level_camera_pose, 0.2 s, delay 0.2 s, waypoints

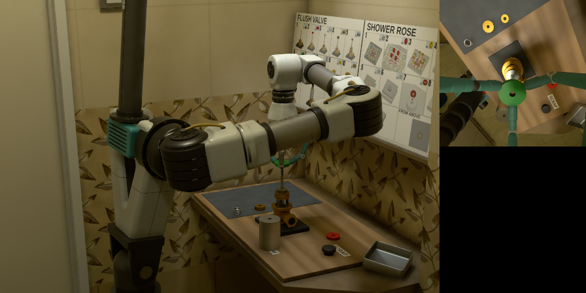R 164 551 1652, 0 100 0, 79 0 -62, 35, tips 0 -24 166, 21 12 167, -21 12 167. Camera 727, -1 27 96, 100 2 0
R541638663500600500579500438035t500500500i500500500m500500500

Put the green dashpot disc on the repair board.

R554642651500600500578500438021t500506498i493496497m507496496
